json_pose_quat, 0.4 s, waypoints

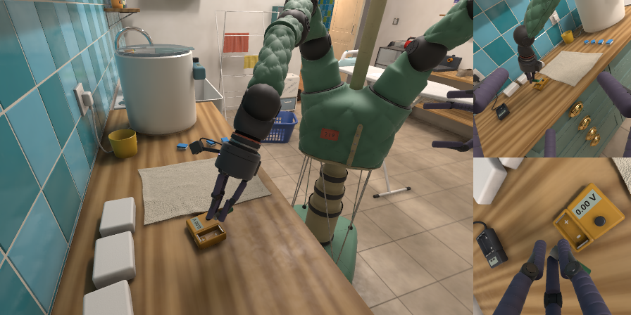R 788 -188 84, 52 -15 -84, -67 -68 -29, 17. L 515 164 274, 19 -97 -13, -98 -19 0, 102. Camera 1120 18 452, -77 -38 -51, -45 89 2
{"right": {"position": [0.788, -0.188, 0.084], "rotation": [0.042, -0.874, 0.399, -0.276], "gripper": 0.017}, "left": {"position": [0.515, 0.164, 0.274], "rotation": [0.420, 0.580, -0.476, 0.511], "gripper": 0.102}}

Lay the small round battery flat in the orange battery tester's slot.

{"right": {"position": [0.812, -0.214, 0.064], "rotation": [-0.004, -0.830, 0.498, -0.251], "gripper": 0.014}, "left": {"rotation": [0.420, 0.579, -0.477, 0.511]}}
